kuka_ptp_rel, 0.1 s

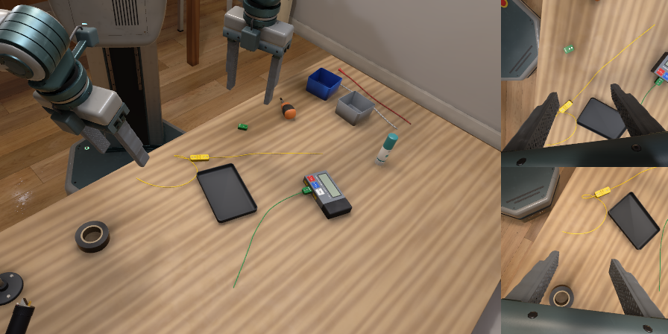R joints 101 15 -86 77 -65 88 -81, 627 38 169, -17 29 -94, 59 80 14, 79. L joints 135 56 -120 121 115 -86 20, 475 308 183, -1 0 -100, 61 79 0, 81. Torso joints 543. Camera 1138 111 686, -64 22 -74, 20 97 12

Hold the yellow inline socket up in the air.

R: PTP_REL {A1 -0.37, A2 0.58, A3 0.20, A4 1.98, A5 0.41, A6 -2.11, A7 4.19}
R: GRIP(71.9)
L: PTP_REL {A1 -0.90, A2 -0.88, A3 0.20, A4 0.16, A5 -0.48, A6 1.16, A7 -2.39}
L: GRIP(75.2)
